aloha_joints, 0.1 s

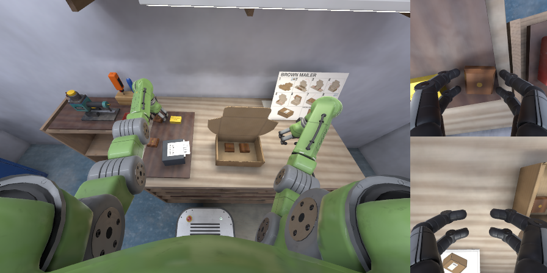R joints 33 -7 76 42 58 -142 -66, 471 -417 124, 4 0 -100, 0 100 0, 37, tips 18 -26 130, 18 26 130, -18 26 131, -18 -26 131. L joints 11 49 17 23 33 -101 -86, 696 322 35, 9 -3 -100, 28 96 0, 71, tips 19 45 147, 18 -42 147, -18 -42 147, -18 42 147. Torso joints 693. Base. Head 0 57. Camera 105 30 728, 54 -2 -84, 0 -100 2
[0.186, 0.862, 0.291, 0.395, 0.570, -1.754, -1.506, 0.56, 0.019, 0.045, 0.147, 0.018, -0.042, 0.147, -0.018, -0.042, 0.147, -0.018, 0.042, 0.147, 0.570, -0.114, 1.331, 0.729, 1.009, -2.477, -1.159, 0.29, 0.018, -0.026, 0.130, 0.018, 0.026, 0.130, -0.018, 0.026, 0.131, -0.018, -0.026, 0.131, 0.693, 0.000, 0.000, 0.000, 0.002, 0.995]

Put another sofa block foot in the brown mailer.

[0.186, 0.864, 0.283, 0.396, 0.566, -1.744, -1.510, 0.49, 0.019, 0.040, 0.147, 0.018, -0.037, 0.147, -0.018, -0.037, 0.147, -0.018, 0.037, 0.147, 0.570, -0.114, 1.331, 0.728, 1.009, -2.477, -1.159, 0.29, 0.018, -0.026, 0.130, 0.018, 0.027, 0.130, -0.018, 0.026, 0.131, -0.018, -0.025, 0.130, 0.693, 0.000, 0.000, 0.000, 0.001, 0.993]
